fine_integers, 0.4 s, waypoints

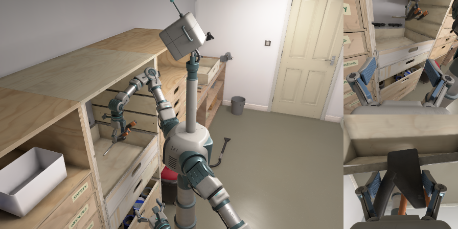R 323 -307 352, 3 -5 -100, -63 -78 3, 82. L 268 198 285, 24 -97 -3, -97 -24 9, 96. Base. Camera 398 1027 1216, -26 -84 -48, -95 30 -1
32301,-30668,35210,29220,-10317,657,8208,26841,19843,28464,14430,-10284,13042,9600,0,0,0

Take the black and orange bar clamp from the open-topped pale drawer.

41653,-36609,24256,28392,-13977,-3377,7311,26804,19840,28483,14415,-10296,13049,9600,2,-1,-1
